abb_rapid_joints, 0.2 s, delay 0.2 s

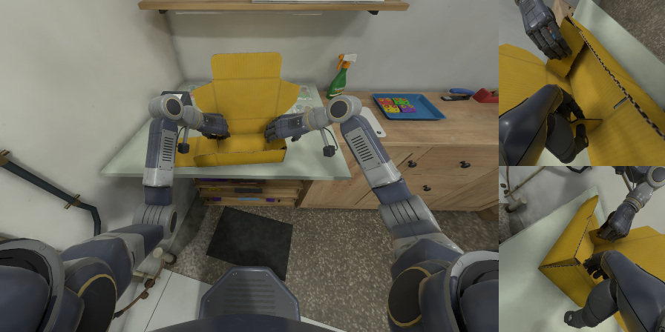R joints 37 56 -55 85 74 -75 -72, 570 -106 52, 47 6 -88, -6 100 3, 76, tips 15 2 124, 21 93 125, 4 92 125, -13 92 122, -28 94 107. L joints 12 43 -14 83 42 -91 -74, 588 126 35, 42 6 -91, -16 99 -1, 0, tips 14 -35 106, 20 -49 108, 7 -46 60, -10 -43 56, -22 -41 51. Torso joints 503. Base. Camera 102 1 507, 60 1 -80, 2 -100 0
T_ROB_R: MoveAbsJ [36.6,56.4,-55.3,84.9,74.3,-75.0,-72.3], vmax, fine, tool0;
T_ROB_R: g_MoveTo 75.6;
T_ROB_R: Set_thumb [15.2,1.8,124.1];
T_ROB_R: Set_index [21.3,92.9,125.3];
T_ROB_R: Set_middle [4.4,92.0,125.2];
T_ROB_R: Set_ring [-12.7,92.4,121.5];
T_ROB_R: Set_little [-27.7,93.8,107.4];
T_ROB_L: MoveAbsJ [12.0,42.8,-14.2,83.2,42.2,-91.1,-74.2], vmax, fine, tool0;
T_ROB_L: g_MoveTo 0.0;
T_ROB_L: Set_thumb [13.7,-35.1,106.1];
T_ROB_L: Set_index [19.5,-48.6,107.5];
T_ROB_L: Set_middle [6.7,-46.1,60.1];
T_ROB_L: Set_ring [-10.4,-42.5,55.8];
T_ROB_L: Set_little [-21.9,-41.5,50.7];
Set_torso [503.4];
Set_base [0.0,0.0,0.0];

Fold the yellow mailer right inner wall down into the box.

T_ROB_R: MoveAbsJ [36.9,54.7,-57.2,87.3,67.8,-70.3,-73.3], vmax, fine, tool0;
T_ROB_R: g_MoveTo 65.7;
T_ROB_R: Set_thumb [15.3,8.8,124.1];
T_ROB_R: Set_index [21.3,91.8,125.3];
T_ROB_R: Set_middle [4.4,87.0,125.2];
T_ROB_R: Set_ring [-12.7,86.4,121.5];
T_ROB_R: Set_little [-27.7,83.8,109.4];
T_ROB_L: MoveAbsJ [12.0,42.0,-14.2,81.1,42.5,-90.6,-75.2], vmax, fine, tool0;
T_ROB_L: Set_thumb [20.4,-56.1,93.9];
T_ROB_L: Set_index [23.7,-32.5,94.3];
T_ROB_L: Set_middle [6.8,-45.4,62.5];
T_ROB_L: Set_ring [-10.7,-42.8,55.6];
T_ROB_L: Set_little [-21.5,-41.5,50.6];
Set_torso [502.0];
Set_base [0.0,-0.1,0.0];
